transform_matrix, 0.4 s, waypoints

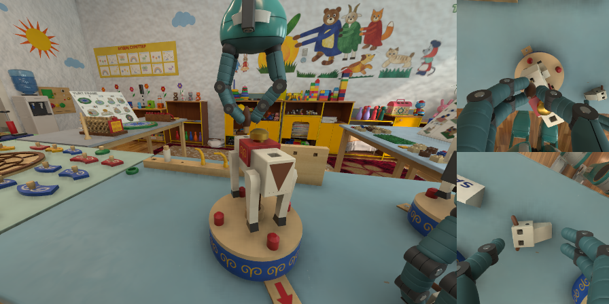R 372 -124 56, 0 0 -100, -59 81 0, 74, tips 0 -46 146, 12 45 147, -12 45 147. L 439 122 211, 0 0 -100, 17 -98 0, 7, tips 0 12 145, 12 -13 146, -12 -12 146. Base. Head 25 19. Camera 184 39 237, 86 40 -33, 42 -91 0
right matrix: -0.805 -0.593 0.000 0.372 -0.593 0.805 -0.002 -0.124 0.001 -0.002 -1.000 0.056; gripper: 0.074; thumb: 0.000 -0.046 0.146; index: 0.012 0.045 0.147; middle: -0.012 0.045 0.147
left matrix: 0.985 0.174 -0.003 0.439 0.174 -0.985 0.000 0.122 -0.002 -0.001 -1.000 0.211; gripper: 0.007; thumb: 0.000 0.012 0.145; index: 0.012 -0.013 0.146; middle: -0.012 -0.012 0.146
base: 0.000 0.000 0.000
head: 0.436 0.336

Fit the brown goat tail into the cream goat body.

right matrix: -0.805 -0.593 0.000 0.372 -0.593 0.805 -0.002 -0.125 0.001 -0.001 -1.000 0.056; thumb: 0.000 -0.047 0.146; index: 0.012 0.046 0.147; middle: -0.012 0.046 0.147
left matrix: 0.981 0.192 0.013 0.441 0.192 -0.981 0.027 0.122 0.018 -0.024 -1.000 0.204; gripper: 0.000; thumb: 0.000 0.009 0.144; index: 0.012 -0.010 0.145; middle: -0.012 -0.009 0.145
